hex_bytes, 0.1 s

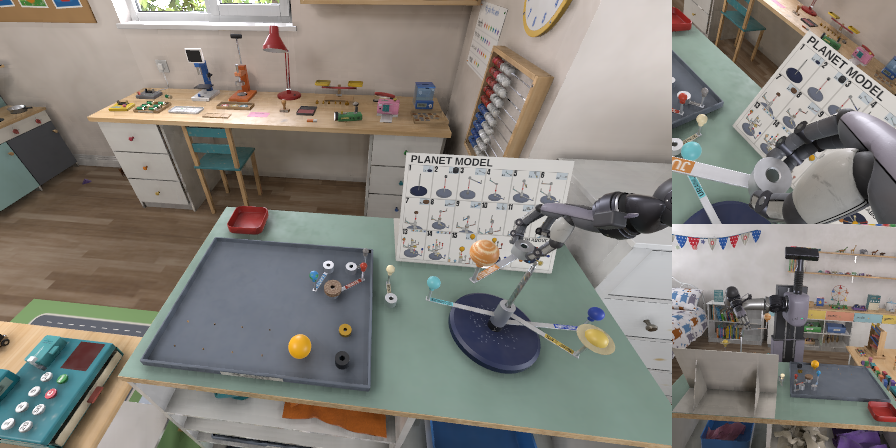R 323 363 359, -37 93 -6, -14 0 99, 23, tips 12 21 104, 20 57 105, 5 56 105, -8 35 48. Base. Head -8 41. Camera 1438, 0 65 76, 100 0 0

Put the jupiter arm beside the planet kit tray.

8E1848906800800800E68800800800800800800800800800800800800800800800800800
